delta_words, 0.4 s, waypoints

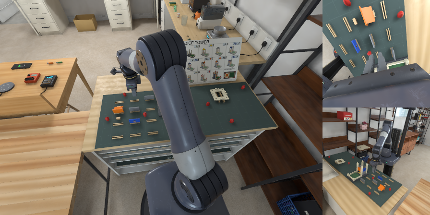R -148 581 535, 1 100 0, -12 0 99, 13. Base. Camera 747, 0 80 60, 100 0 0

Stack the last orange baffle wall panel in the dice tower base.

R left 118 down 75 near 29 tipnear 1 ccw 1 B500500500
